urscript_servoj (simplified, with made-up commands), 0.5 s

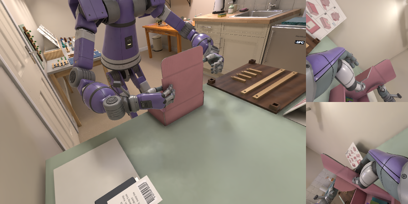R joints 38 33 -16 76 128 -56 -4, 520 -143 966, -14 99 0, 99 14 0, 3, tips 13 33 123, 19 50 124, 3 51 124, -12 51 120. L joints 43 48 -44 86 -14 33 151, 509 118 962, -3 -100 1, -100 3 0, 57, tips 15 -11 124, 21 -83 125, 4 -83 125, -13 -83 121. Torso joints 470. Base. Camera 906 -501 1261, -68 48 -56, 64 75 -14
right: servoj([0.6706, 0.5783, -0.2737, 1.3179, 2.2319, -0.9808, -0.0747])
right: rq_move(248)
right: set_thumb([0.013, 0.033, 0.123])
right: set_index([0.019, 0.050, 0.124])
right: set_middle([0.003, 0.051, 0.124])
right: set_ring([-0.012, 0.051, 0.120])
left: servoj([0.7472, 0.8338, -0.7644, 1.4938, -0.2461, 0.5842, 2.6435])
left: rq_move(105)
left: set_thumb([0.015, -0.011, 0.124])
left: set_index([0.021, -0.083, 0.125])
left: set_middle([0.004, -0.083, 0.125])
left: set_ring([-0.013, -0.083, 0.121])
set_torso([0.470])
set_base([0.000, 0.000, 0.0000])

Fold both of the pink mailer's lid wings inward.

right: servoj([0.6720, 0.5784, -0.2748, 1.3159, 2.2320, -0.9839, -0.0737])
right: rq_move(255)
right: set_thumb([0.016, 0.059, 0.112])
right: set_index([0.020, 0.036, 0.117])
right: set_middle([0.005, 0.044, 0.120])
right: set_ring([-0.012, 0.050, 0.120])
left: servoj([1.0248, 0.6965, -0.9445, 1.1424, -0.3458, 0.9371, 2.7548])
left: rq_move(147)
left: set_thumb([0.015, -0.020, 0.124])
left: set_index([0.021, -0.075, 0.125])
left: set_middle([0.004, -0.077, 0.125])
left: set_ring([-0.013, -0.077, 0.121])
set_base([0.000, 0.000, -0.0001])
